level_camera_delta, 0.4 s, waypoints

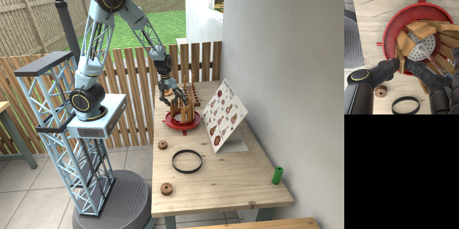R -47 665 1169, 10 99 1, 99 -11 5, 3, tips 0 -14 175, 30 100 175, 0 12 178, -30 94 176. Base. Camera 829, -3 54 84, 100 6 0

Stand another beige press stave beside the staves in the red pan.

R501501500500500500502t500499500i500500500m500501500 B500500500
